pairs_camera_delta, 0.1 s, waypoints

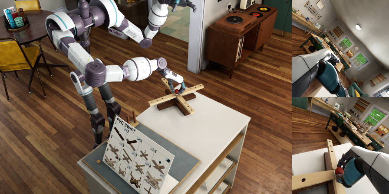R 213 -45 1946, 5 78 63, 97 10 -20, 20, tips 22 39 152, 34 82 155, 9 78 154. L 262 -608 1921, 3 72 -69, -100 7 4, 119, tips 21 14 152, 30 -130 154, 6 -130 154. Base. Camera 1329, -6 -77 -64

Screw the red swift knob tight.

R: position x=+0 y=-3 z=+2 rotation rx=+1.4 ry=+26.1 rz=+21.3 grip=-14 thumb thumb_x=+4 thumb_y=+32 thumb_z=-12 index index_x=-3 index_y=-19 index_z=-6 middle middle_x=-1 middle_y=-14 middle_z=-6 | L: position x=+0 y=+0 z=+0 rotation rx=+0.1 ry=+0.1 rz=+0.0 | base forward=+1 left=-1 turn_left=+0.0
